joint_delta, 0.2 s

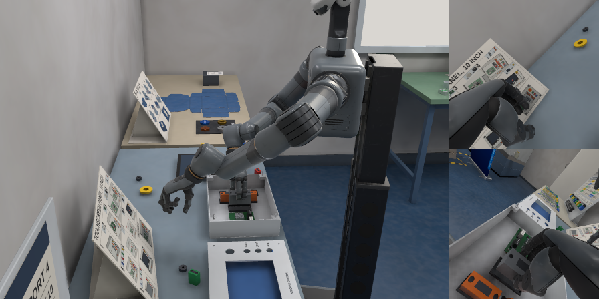R joints 29 31 -65 113 57 -62 -32, 350 78 72, 0 0 -100, -24 97 0, 31, tips 17 22 123, 26 70 124, 6 70 124, -14 43 56. L joints 44 91 -83 119 24 -34 82, 522 331 142, -1 0 -100, -100 -1 1, 30, tips 17 -23 123, 26 -70 125, 6 -70 125, -13 -40 67. Torso joints 760. Base. Camera 183 1589 928, 14 -90 -41, -99 -15 1

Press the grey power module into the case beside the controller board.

R494498494488496512492485t502514497i499493498m500494498r500500500 L500500500500499501500500t500501500i500500500r500500500 B500500500
